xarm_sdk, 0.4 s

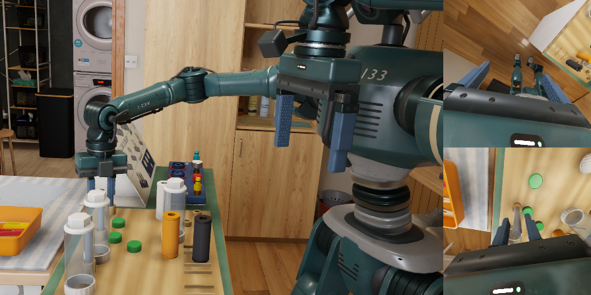R 526 -337 105, 0 0 -100, -100 -7 0, 32. L 362 207 374, 0 0 -100, 0 -100 0, 110. Base. Camera 713 658 515, -43 -87 -25, -90 43 7
right.set_servo_cartesian([525.8, -337.4, 104.7, -180.0, -0.1, -86.3])
right.set_gripper_position(245)
left.set_servo_cartesian([362.0, 206.9, 374.4, 180.0, -0.1, 0.1])
left.set_gripper_position(850)
base.move(0.0, 0.0, 0.0)

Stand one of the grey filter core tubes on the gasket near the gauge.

right.set_servo_cartesian([525.8, -337.4, 104.6, -180.0, 0.1, -86.3])
right.set_gripper_position(61)
